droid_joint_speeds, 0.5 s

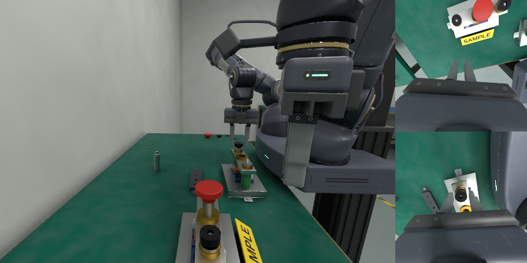R joints -7 57 56 118 -64 67 -158, 277 48 120, 0 0 -100, -99 16 0, 37. L joints 51 4 10 103 -18 61 -55, 302 486 217, 0 0 -100, -35 -94 0, 15. Torso joints 509. Base. Camera 413 696 314, 2 -97 -23, -100 -2 1

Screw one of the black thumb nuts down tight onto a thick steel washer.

[-0.01, 0.00, -0.01, -0.01, 0.00, 0.01, 0.00, 1.00, 0.00, 0.00, 0.00, 0.00, 0.00, 0.00, 0.00, 0.87, 0.000, 0.000, 0.000, 0.000]
